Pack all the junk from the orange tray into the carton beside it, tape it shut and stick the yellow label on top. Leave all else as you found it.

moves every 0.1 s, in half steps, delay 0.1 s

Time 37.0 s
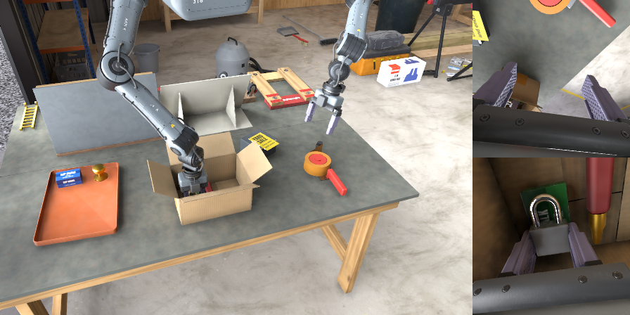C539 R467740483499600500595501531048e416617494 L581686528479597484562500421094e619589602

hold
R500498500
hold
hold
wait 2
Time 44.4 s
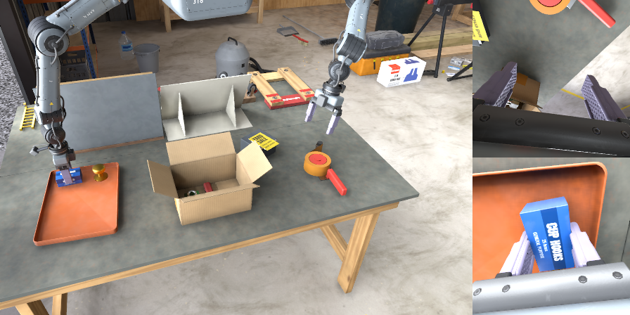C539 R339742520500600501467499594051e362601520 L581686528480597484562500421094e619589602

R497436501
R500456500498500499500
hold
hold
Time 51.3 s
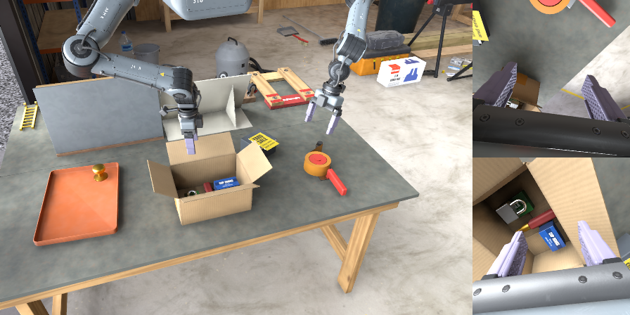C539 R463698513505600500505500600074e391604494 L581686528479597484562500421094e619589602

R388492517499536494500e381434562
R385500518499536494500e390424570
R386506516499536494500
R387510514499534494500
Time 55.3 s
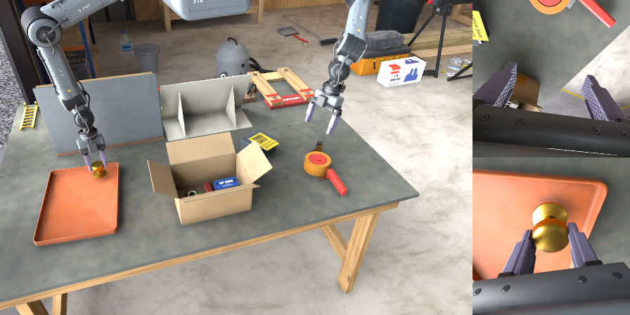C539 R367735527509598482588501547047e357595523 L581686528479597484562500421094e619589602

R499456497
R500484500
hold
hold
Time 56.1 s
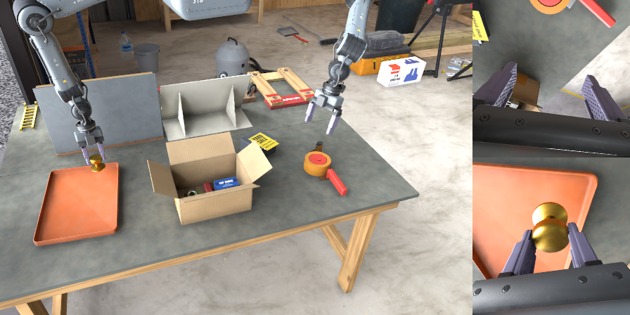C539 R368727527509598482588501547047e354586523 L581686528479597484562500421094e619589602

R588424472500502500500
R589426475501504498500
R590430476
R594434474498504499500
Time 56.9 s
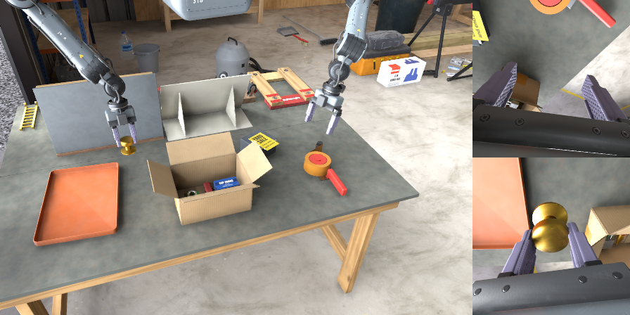C539 R408697516509598481591500542047e351569523 L581686528479597484562500421094e619589602

R603456475500504500500
R605472471500504500500
R606492470500504500500e562582430
R606510470500504500500
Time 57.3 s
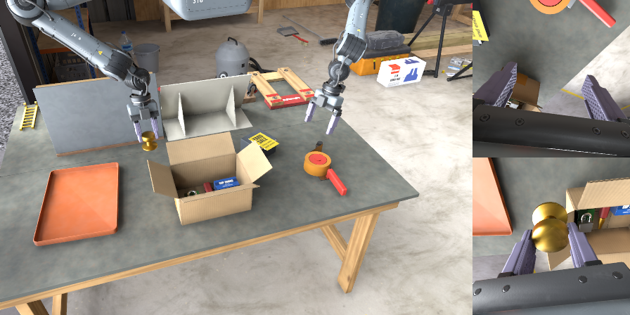C539 R430689509509598481592500540047e355578516 L581686528480597484562500421094e619589602

R605528471500504500500
R603542475502504501500
R601550474500504500500
R601552474500504500500
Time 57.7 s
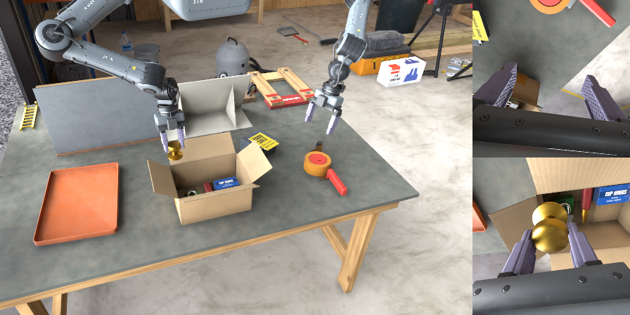C539 R453696503508598481593500537047e375597501 L581686528480597484562500421094e619589602

R598554476500504500500e603558475
R599552474500504500500e602550481
R599552474500504500500e598546490
R598556476500504500500e598542498
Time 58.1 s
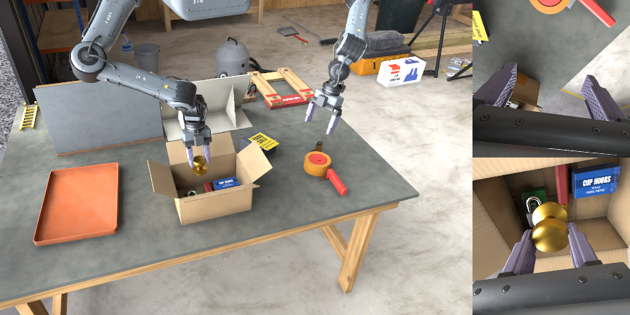C539 R475708497507598481594500534047e398611495 L581686528480597484562500421094e619589602

R598560476e598538505
R594562474499502497500e597534511
R575572478499504497500e585530515
R552578485
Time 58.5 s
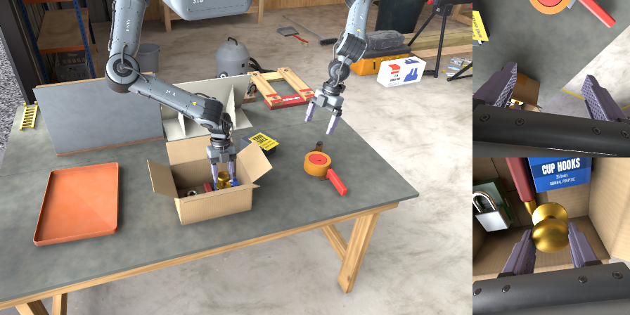C539 R496722492507598480595500532047e420619496 L581686528480597484562500421094e619589602

R525572494500500500500
R506560499
R497544498
R498526499
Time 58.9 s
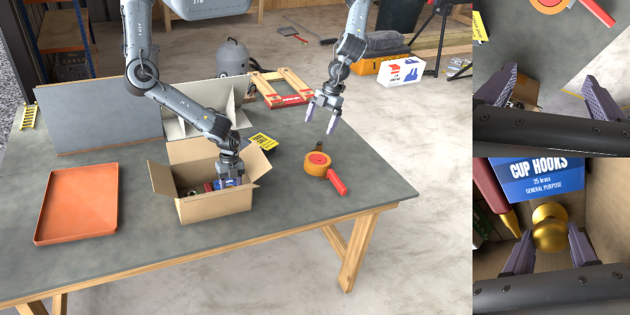C539 R501737490506598481595500531047e432625501 L581686528480597484562500421094e619589602

R498512499
hold
hold
R500498500
R500498500500500500514
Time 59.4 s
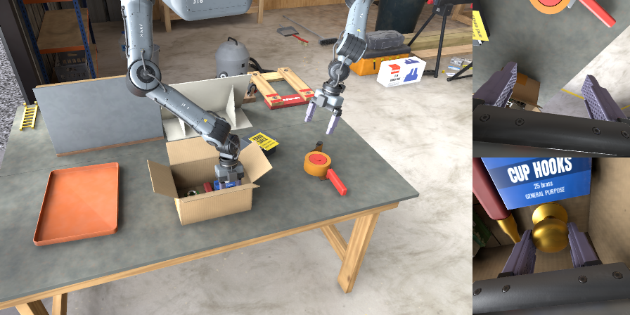C539 R501739490507598480595500531047e433626502 L581686528479597484562500421094e619589602

hold
R500500500
hold
hold
hold
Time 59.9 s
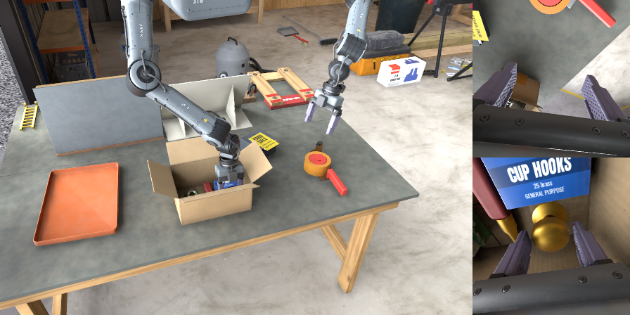C539 R501739490507598480595500531061e433626502 L581686528479597484562500421094e619589602

R500492500 L496502500500500500460
R500450500e482482479 L473508497500506500460
R498406499e466468467 L451516495500512500460
R496386495e464468468 L439520492500512500500
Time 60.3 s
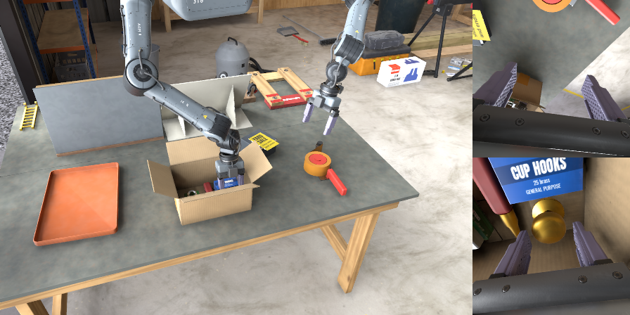C539 R501732491507598480595500531061e431625500 L577687528479597485559500419094e619590601

R492388497e468470473 L438522494500512500500
R464412489502500501500 L438522497500514500460
R428436479503500502533 L439522495500514500460
R402456472505500503500 L438522494500512500460
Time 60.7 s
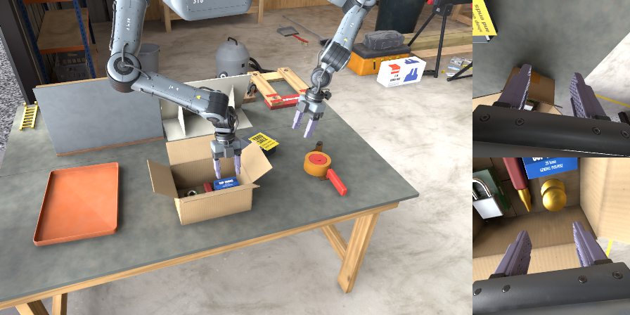C539 R496711489507598481595499531061e422618494 L564692526478597487551500414050e616595594

R395466472508500503500 L439520495500512500460
R393470471508500503500e406452496 L441520496500512500472
R391468470508500503500 L439522495500514500500
R390470469508500503500 L439522492500514500500
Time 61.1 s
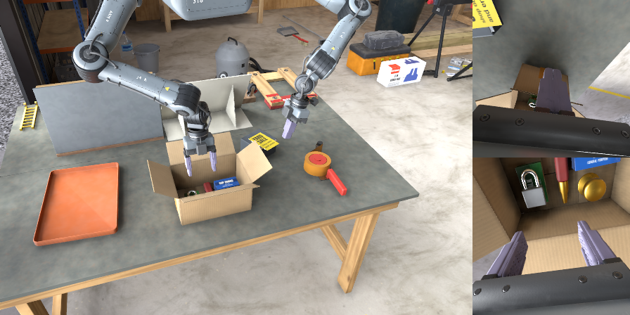C539 R473703483505599486595500531081e402609492 L550697525477597489542500409000e611601587

R389474471505502503500 L440520493500512500500
R390482472505502503500 L441520496500512500500
R398488474506500501500 L444520498500512500500
R436494481 L464512497500508500500
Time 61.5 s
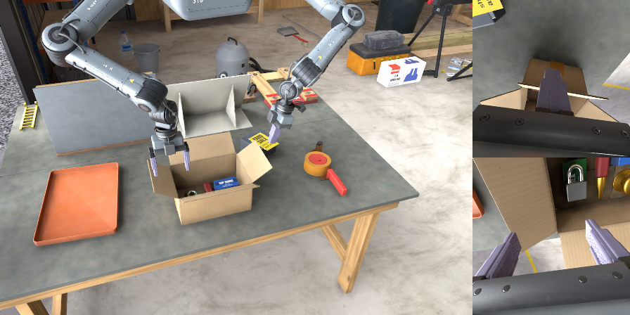C539 R449698476503599490595500531094e382598496 L537701524476597492533500406000e605606579

R479498492502500501500
hold
hold
R500532500 L490530496e489510491
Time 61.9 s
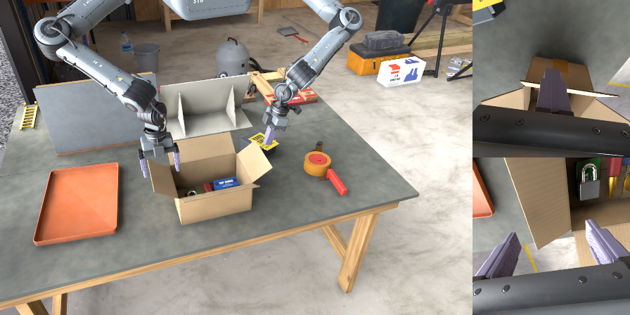C539 R444697475503600492595500531094e377595498 L534702524476597492531500405000e602608576

R504564498e521526497 L482560491e475524484
R507574500e525530497 L476564492
R508560498 L476546492
R515536502 L473506490
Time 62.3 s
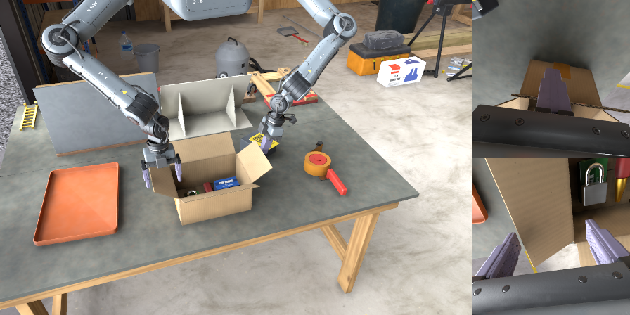C539 R445709474503600492595500531094e381600498 L530713522475597493531501405000e597612573

R523508505 L470466491
R531480507 L466448486
R544462513 L462448486
R552458516 L456456484
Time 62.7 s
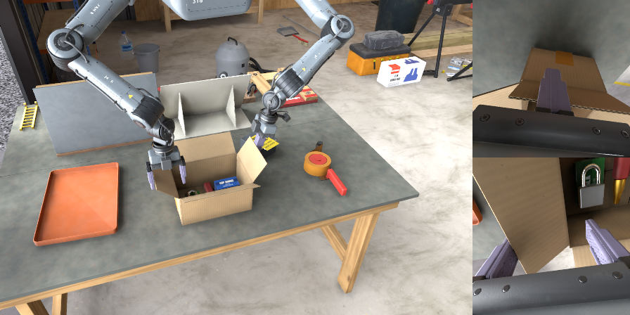C539 R449709475502600491595501531094e384603497 L523707520475597492531500405000e594613570

R553460517 L450468483
R555464518 L442486483
R558470517 L439502481
R558482517e544510483 L441520482
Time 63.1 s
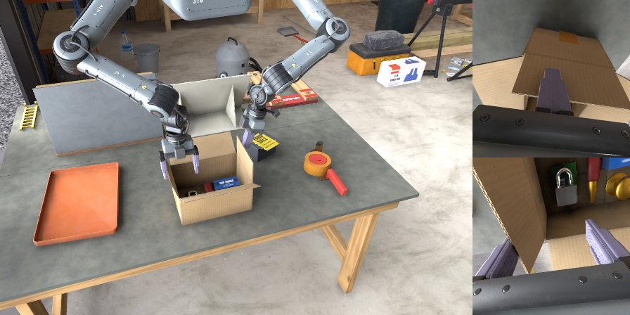C539 R460701479503600492595500531094e389603494 L512701516476597492531500405000e588613563

R557496519e550514484 L447532483
R557510519e551520490 L455544486
R557520519 L462554488
R550532517 L478558493
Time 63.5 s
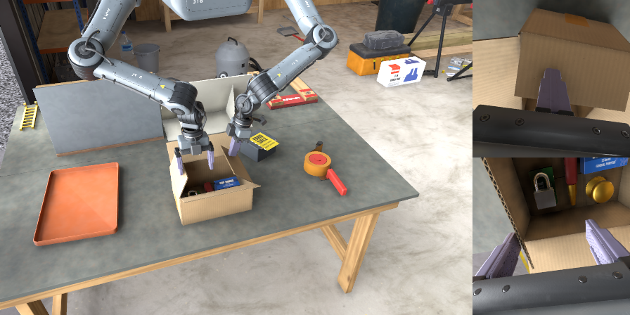C539 R473702483503600492595500531094e400607491 L500709512475597492531500405000e577617558

R544542516 L489552498
R536548513 L500532500498502499500
R529548511 L503514502
R524546508
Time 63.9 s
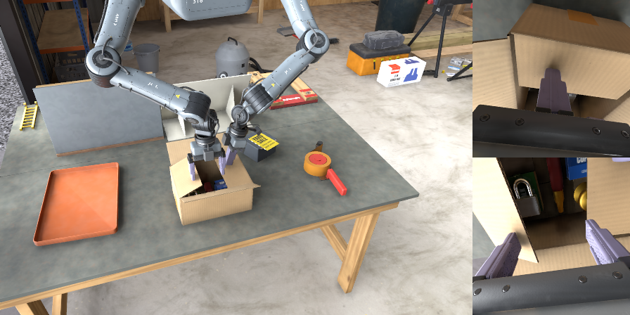C539 R481711485502600491595501531094e410613492 L498717512475597492530499405000e571621558

R519542507 L503498502
R511526505 L503474507500496500500e514488497
R503510502 L500448514500490500500
L494436532498476503500
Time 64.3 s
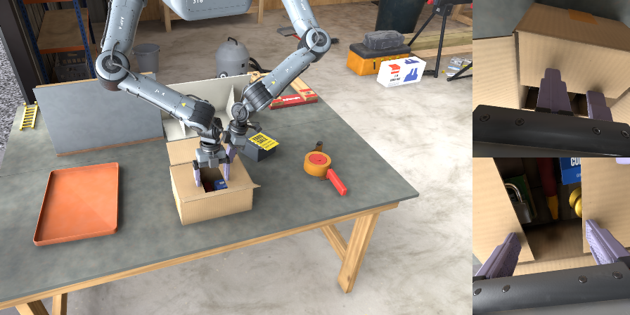C539 R484717486502600492595500531094e415617494 L498713512476597491532499405000e572620557

L489436552494460506500
L487448565494450506500
L485462566494448506500
L485478566494448506500
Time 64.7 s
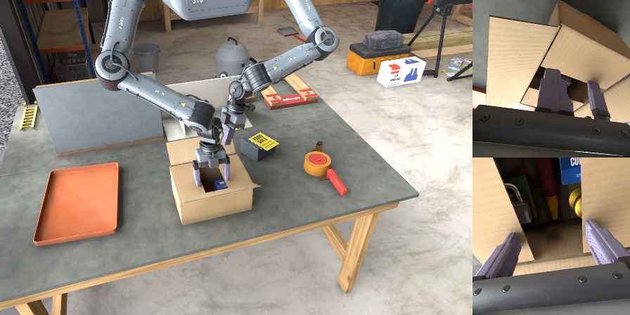C539 R484717486502600492595500531094e414617494 L495701524476595480559498420000e580622566

L485490569493448507500e511530559
L487496570493448507500e508526555
L487496570494450506500e506520546
L485496569492450505500e504506519
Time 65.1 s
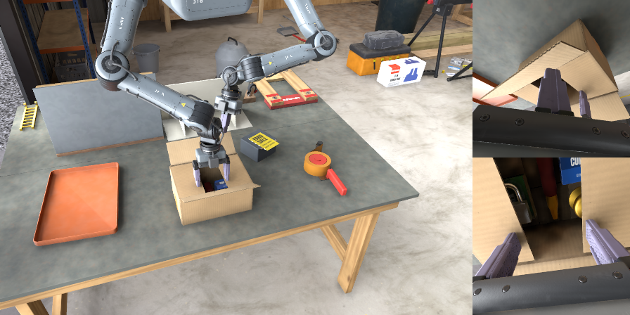C539 R484717486502600492595500531094e414617494 L492699538482593467586498449000e583628578

L487500563492452505500e498492480
L494522536495464504500e488486455
L496546507498480503500e481488451
L498558485e477492462
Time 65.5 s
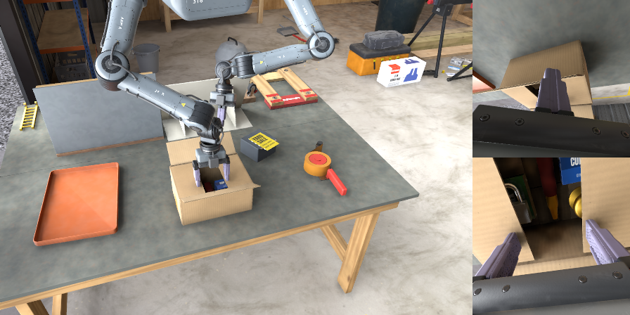C539 R484717486502600492595500531094e414617494 L489702549491591459597499477000e582628576

L499560476
L501546472
L502526471
L504488472
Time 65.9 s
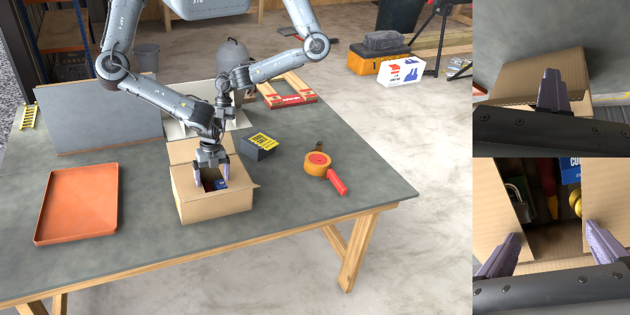C539 R484717486503600492595500531094e414617494 L489713544491591459598500479000e577627570

L508460460
L511448455
L511452455
L515462450
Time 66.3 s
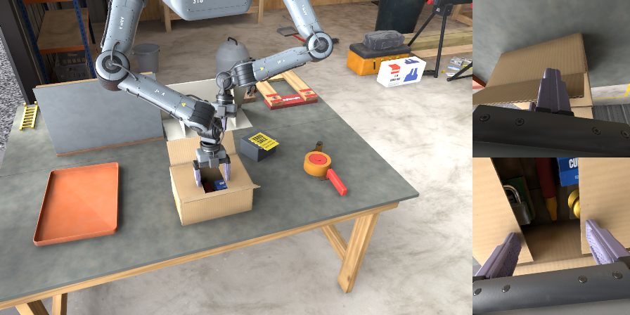C539 R485717487503600492595500531094e414617494 L491705537491591459598500479000e580628575

L519474443e500506512
L520488437e497498493
L521500436
L518516441
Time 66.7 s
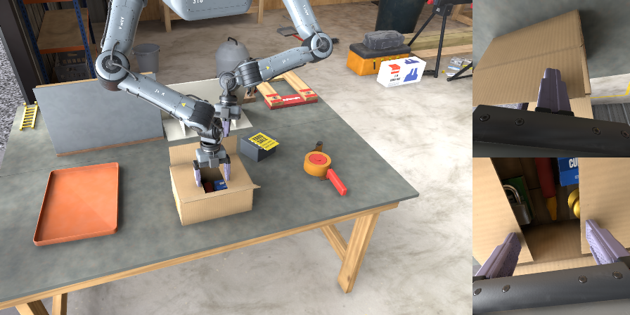C539 R485717486503600492595500531094e414617494 L495701525491591459598500479000e580630578

R497498501 L518528445
R498474496 L515540453
R499448487500500500460e493476481 L513548461
R502436463502500501460 L508552472
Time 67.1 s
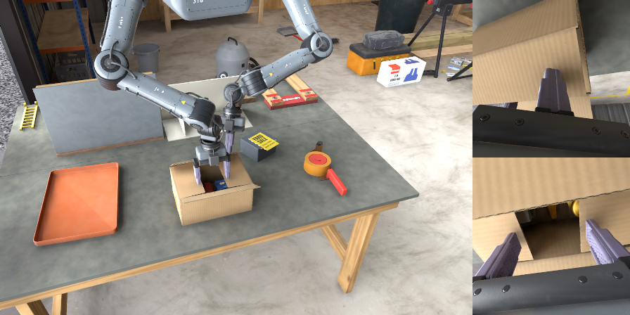C539 R485714486503600492595500531094e414616494 L498707514491591459598500479000e578629574

R506436442504500500460 L506548483e487496483
R507448429506500501500 L503530492
R508464420505500503500
R512480413505500503460 L501506498
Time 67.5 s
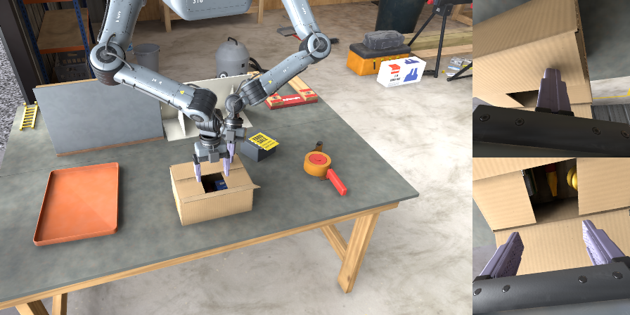C539 R486701473502600495595500531079e415609489 L499715511491591459598500479000e576628571

R511490408506500501460
R510496409504500500460
R510504416503500502460
R508528446503500502460
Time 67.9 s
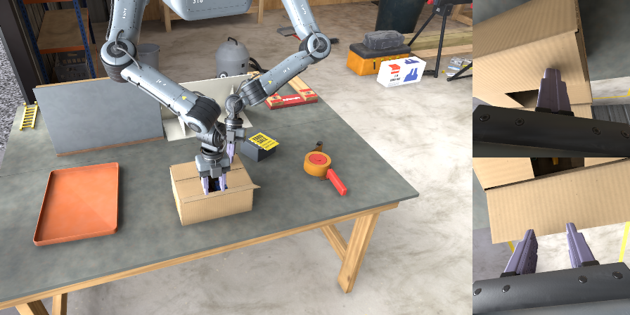C539 R488700454501600499595499531036e425605485 L499715511491591459598500479000e576628571

R502554478500502500472
R496564500
R495556508
R493518519
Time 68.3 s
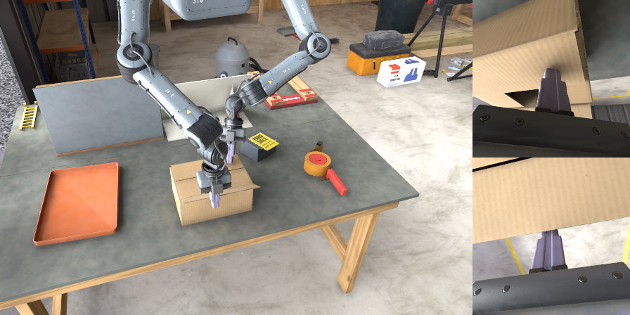C539 R488710450500600500595499530000e434607487 L499715510491591459598500479000e576628571

R488480530
R485464543e448488489
R484460549e449488492
R483460550
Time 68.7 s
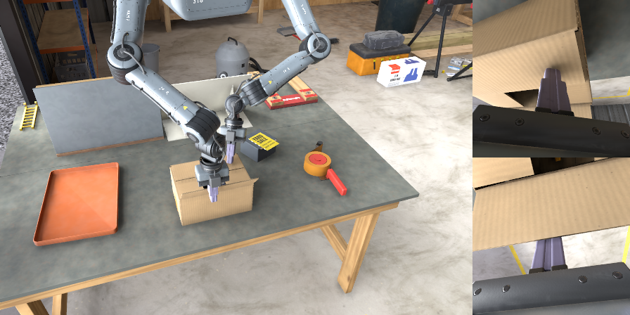C539 R486706456501600500595500530000e428607486 L499715510491591459598500479000e576628571

R482464552
R481472554502500501500
R480482558
R482500559
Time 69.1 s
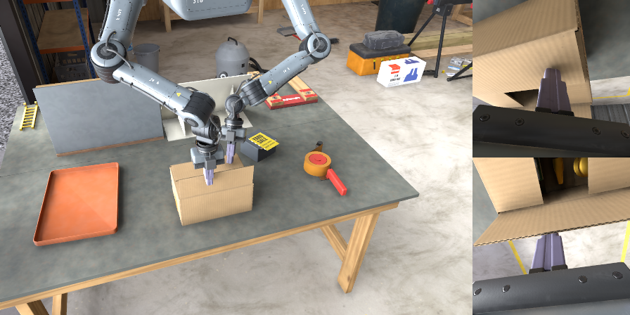C539 R483699467500600500595500530000e417606487 L499715510491591459598500479000e576628570

R481516561
R481530557
R484540549
R486550541
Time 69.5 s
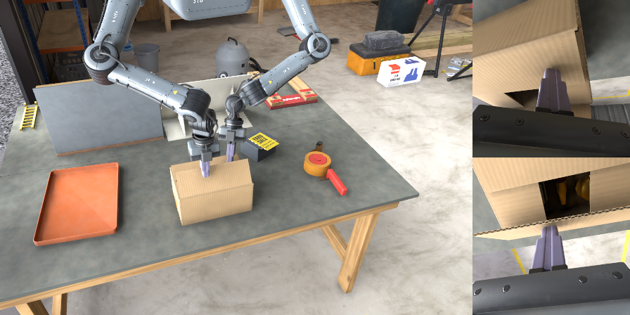C539 R479703479500600500595500530000e411609490 L499715510491591459598500479000e576628571

R489556533e496520514
R492556521e503518511
R494550513e505516510
R496530507
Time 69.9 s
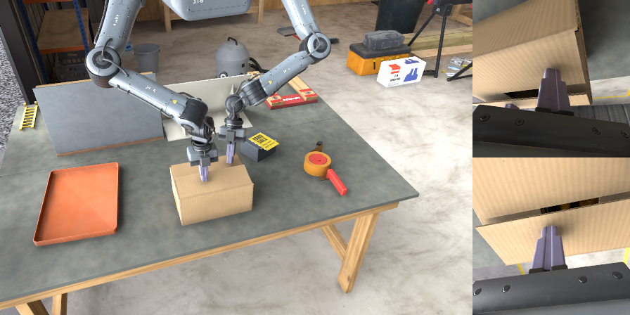C539 R477714485501600500595500530000e410613493 L499715510491591459598500479000e576628571

R498512503
hold
hold
R499464502 L499466502
R499424502 L501428503
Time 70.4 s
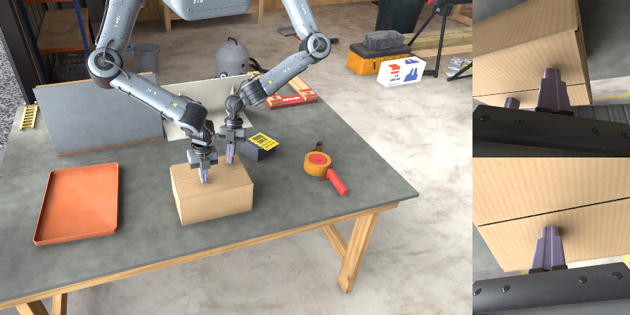C539 R477716486500600500595500530000e410615494 L499715510491591459598500479000e576628571

R501408498 L502410501
R507414504500498500500e497460475 L506414506e509504515
R526440523500492500500e523458467 L531432519500506500500e531492522
R546468540500488500540e551466468 L563456532500514500540e561476534
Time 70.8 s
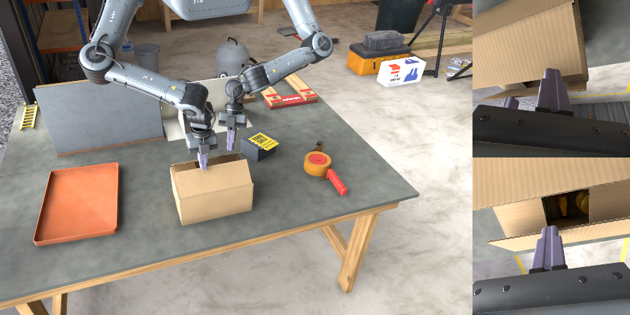C539 R477699487501600500595499531000e407608490 L500697511491591459598500479000e579629574

R563488558502484501540e571476473 L589472546501518498540e586460551
R567496563500482500540e581490484 L599480553500522500540e595446567
R568500564500480500540e586492490 L603484555500522500540e595438578
R569502567500480500540e588498499 L603486557500522500540e586434585
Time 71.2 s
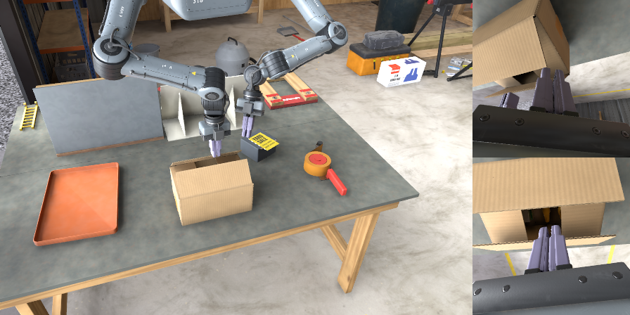C539 R489694498500600500591500541012e421603484 L517690519486591460594500466013e596620584

R568500564500480500530e586508509 L603486555500522500540e574428589
R567500566502482501500e589502513 L601486554500522500540
R567500566500482500500e593492513 L601486554500522500529
R567502563500480500500e589496520 L604484553500522500500
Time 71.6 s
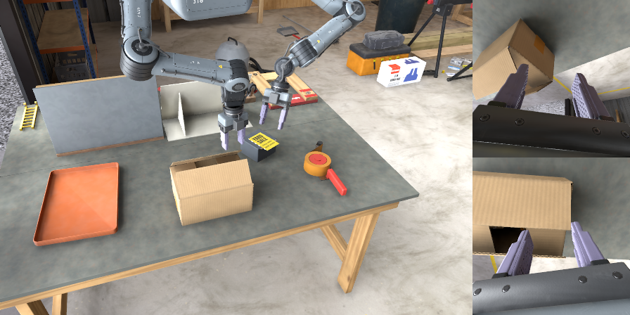C539 R504695512500600500584500554056e440603485 L540687532479591463587500451071e613605604

R565502566500480500500e582506530 L604484553500522500500
R567500566500482500500e580508538 L603486555500522500500
R567500566500482500500e580508543 L603486555502522501500
R567500566500480500500e577504546 L604486553500522500500
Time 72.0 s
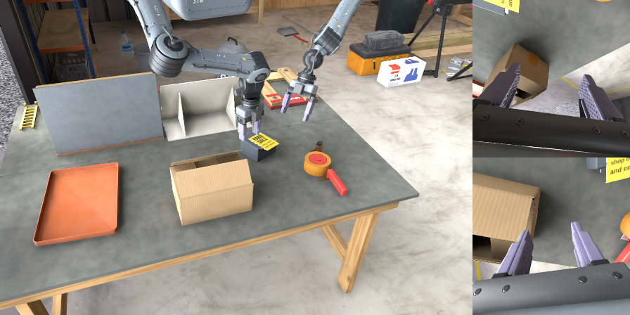C539 R519695526500600500575500566056e459603491 L562683543474591467577499437085e620588623

R567502566500480500500e576502552 L604486553500522500500
R567502566500482500500 L596486550500522500500
R567500566500482500500 L558490532
R562500560500482500500 L519498512
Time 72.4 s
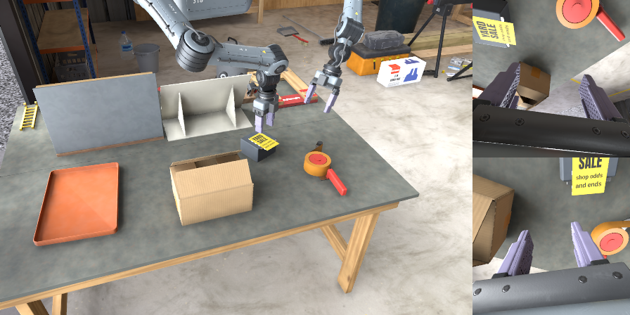C539 R534695541500600500565500576056e476604503 L585680555468591472566499425085e620575635

R536500537500488500500
R511500512
hold
L498500499
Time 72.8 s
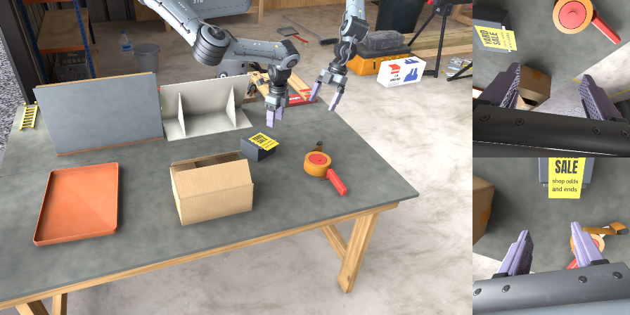C539 R543695549500600500557500582056e485603512 L587680556468591472565500424085e619574636

hold
B500505496
B500513488
B500523479
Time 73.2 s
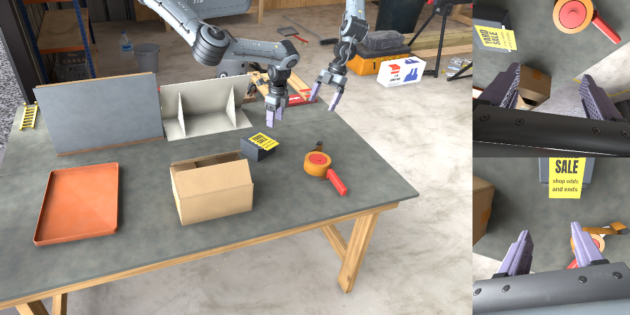C539 R543695549500600500558500582056e485603512 L587680556468591472564500424085e620574636

B501532471
B501540464
B501547457
B502553451
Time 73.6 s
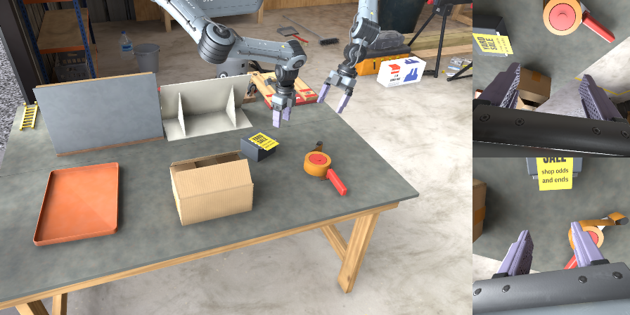C539 R551695549500600500565500576056e490603516 L596680552466591475558500418085e635574629

B503559446
B503563442
B503566440
B503568438
